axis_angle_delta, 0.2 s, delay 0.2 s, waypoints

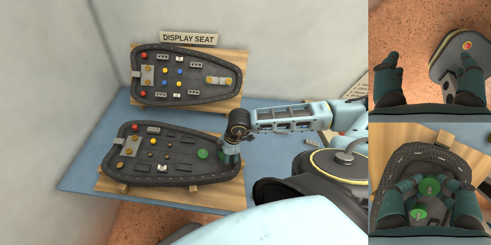R 297 -328 880, 0 0 -100, -96 29 0, 23, tips 20 -19 130, 19 20 130, -19 19 130, -19 -20 131. L 63 318 485, 0 0 -100, 48 -88 0, 112, tips 19 66 131, 19 -66 131, -19 -66 131, -19 66 131. Base. Head -29 50. Camera 118 -38 1452, 56 -31 -77, -48 -88 0

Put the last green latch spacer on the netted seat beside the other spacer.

right position: 0.0 0.0 0.1; gripper: 3.8; thumb: -0.1 -0.9 0.1; index: 0.0 0.9 0.1; middle: 0.0 0.9 0.1; ring: 0.0 -0.8 0.0
left position: -0.1 0.0 0.0; rotation: -0.03 -0.03 -1.00 0.8
base: 0.0 0.0 0.0
head: 0.2 0.0
